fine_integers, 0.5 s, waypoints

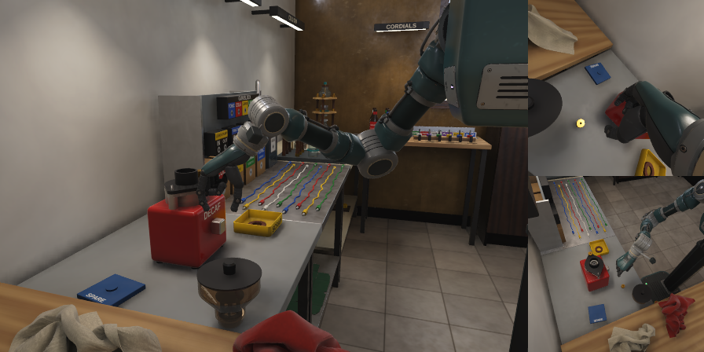R 534 -34 902, 1 0 -100, 97 26 1, 29, tips 15 16 124, 15 77 125, 6 43 74, -10 40 66, -22 39 60. Base. Camera 183 675 1167, 32 -92 -25, -94 -33 -1
53367,-3416,90229,19115,24884,63,2874,1475,1646,12393,1501,7720,12517,619,4321,7380,-1028,4029,6564,-2165,3923,5968,0,0,0

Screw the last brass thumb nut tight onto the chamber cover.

51832,-1560,76929,16870,26482,101,2904,1486,1628,12393,1518,7719,12543,622,4306,7375,-1029,4028,6577,-2089,3897,5892,5,0,1
